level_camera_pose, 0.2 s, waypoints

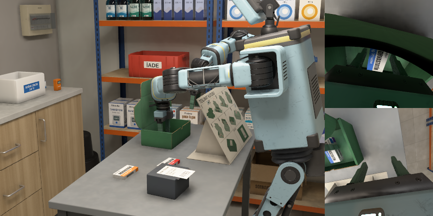R 161 504 2100, -12 99 5, 41 0 91, 68. L 5 604 1936, 4 100 -1, 43 -1 91, 66. Base. Camera 641, 0 24 97, 100 1 0
R540626775488599505541500591068 L501651734504600499543499591066 B500500500

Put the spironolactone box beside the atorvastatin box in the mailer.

L502644733501600500543499590066
